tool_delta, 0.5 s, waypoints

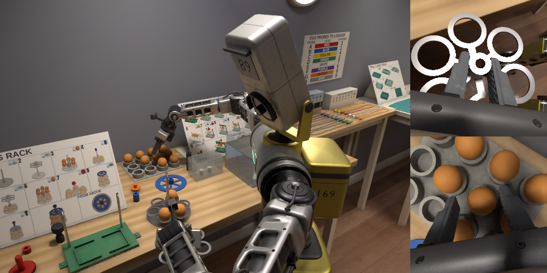R -227 655 1314, -46 88 10, 21 0 98, 51. L -62 629 684, 2 70 72, 100 0 -3, 23. Base. Camera 1617, 0 41 91, 100 0 0

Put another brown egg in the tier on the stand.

R481499534500500499500 L500500500500500500477 B500500500
